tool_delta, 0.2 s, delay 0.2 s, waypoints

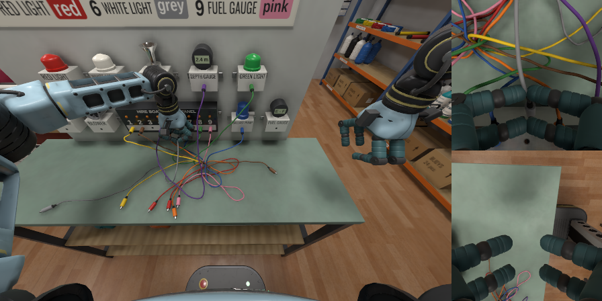R 318 284 243, 0 100 -1, 4 -1 -100, 25, tips 19 -21 109, 19 21 109, -19 21 109, -19 -20 109. L -174 396 408, 0 100 4, -100 0 2, 0, tips 19 7 108, 19 -8 108, -19 -6 105, -19 6 105. Base. Head 0 48. Camera 503, 0 75 67, 100 0 0

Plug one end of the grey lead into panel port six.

R500500500500500500501t500499500i500500500m500500501r500500500 L558518470500500500500t500493495i500511492m500505497r500495497 B500499500 E495497
